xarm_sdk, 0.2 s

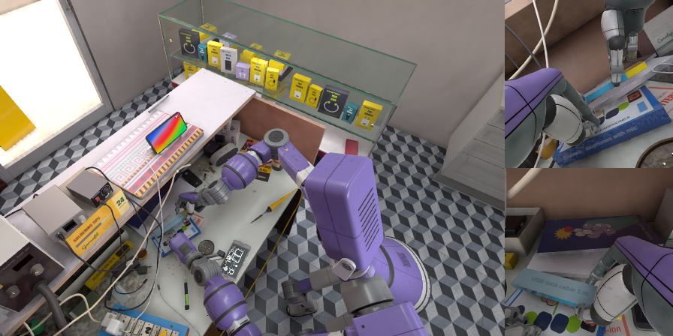R 562 -375 64, 44 31 -84, 51 -86 -5, 15, tips 15 26 124, 15 68 125, 6 44 63, -10 43 56. L 585 -287 35, 30 -51 -81, -46 66 -59, 0, tips 14 -46 122, 22 -52 126, 4 -49 125, -12 -47 122. Camera 468 217 1087, -18 -59 -79, -97 22 5
right.set_servo_cartesian([562.2, -374.5, 64.4, -176.7, -32.6, 29.0])
right.set_gripper_position(137)
right.move_thumb(15.4, 25.8, 124.0)
right.move_index(14.8, 68.3, 125.1)
right.move_middle(6.2, 44.2, 63.0)
right.move_ring(-10.2, 42.5, 55.9)
left.set_servo_cartesian([585.1, -287.4, 34.8, -144.1, -2.1, -146.5])
left.set_gripper_position(0)
left.move_thumb(14.2, -46.0, 121.8)
left.move_index(22.0, -51.7, 125.8)
left.move_middle(3.7, -49.0, 125.2)
left.move_ring(-12.3, -47.2, 121.7)

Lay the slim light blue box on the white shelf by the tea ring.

right.set_servo_cartesian([530.7, -391.1, 79.5, -176.0, -33.0, 28.2])
right.set_gripper_position(1)
right.move_thumb(17.3, 49.2, 117.0)
right.move_index(18.3, 45.5, 118.1)
right.move_middle(6.3, 44.3, 63.0)
right.move_ring(-10.2, 42.6, 55.8)
left.set_servo_cartesian([585.7, -286.7, 27.9, -144.7, -2.3, -146.3])
left.move_thumb(15.3, -46.5, 121.6)
left.move_index(20.9, -45.0, 123.2)
left.move_middle(3.9, -47.0, 124.7)
